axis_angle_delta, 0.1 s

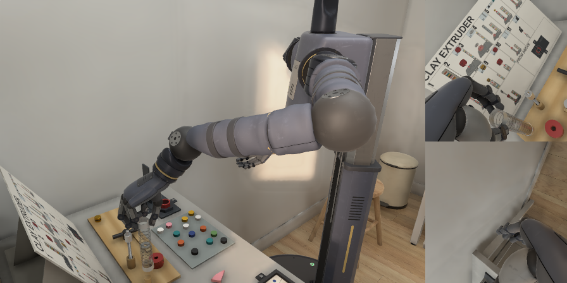R 272 -201 96, 94 32 12, 20 -25 -95, 96, tips 15 -12 123, 21 106 124, 4 106 125, -13 107 122, -28 104 102. L 496 435 188, 0 0 -100, -96 -27 0, 21, tips 16 -28 124, 23 -64 125, 6 -65 125, -10 -40 60, -21 -40 55. Base. Camera 279 1027 638, 9 -92 -38, -100 -10 0

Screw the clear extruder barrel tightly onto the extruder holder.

right position: 0.0 0.0 0.0; thumb: 0.0 0.0 0.0
left position: 0.6 -4.6 0.7; rotation: 0.60 0.12 0.79 0.3; gripper: 0.6; thumb: 0.1 -1.3 -0.4; index: -0.1 0.7 -0.2; middle: 0.0 0.6 -0.2; ring: 0.0 -0.1 -0.3; little: 0.0 -0.1 -0.2
base: 0.0 0.0 0.0
